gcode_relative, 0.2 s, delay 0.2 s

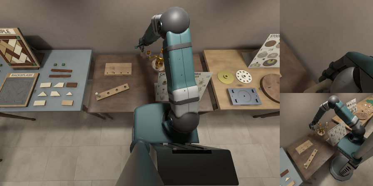R 679 155 261, -1 0 -100, 98 22 -1, 14, tips 15 31 124, 23 60 125, 7 60 125. Base. Head 0 69. Camera -4 173 988, 36 0 -93, 0 -100 0

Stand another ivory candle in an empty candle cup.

G91 G1 X17.2 Y-19.8 Z-2.7 A0.0 B0.0 C-2.2 S0.1
